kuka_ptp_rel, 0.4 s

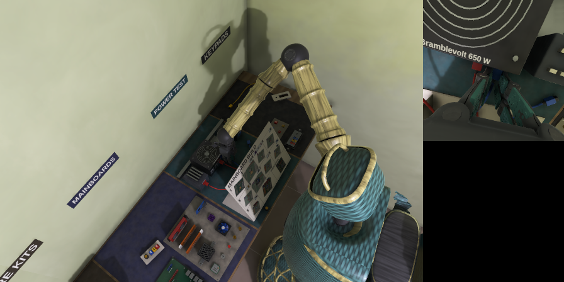R joints 121 44 30 119 -84 -48 66, 613 -268 51, -2 1 -100, -9 -100 0, 16. Torso joints 730. Base. Camera 171 387 1513, 34 -41 -85, -87 -48 -11

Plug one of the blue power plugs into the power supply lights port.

PTP_REL {A1 0.86, A2 0.31, A3 -0.79, A4 1.96, A5 -0.61, A6 0.11, A7 0.97}
GRIP(0.1)
SET_base({forward 0.4, left 0.0, turn_left 0.07})
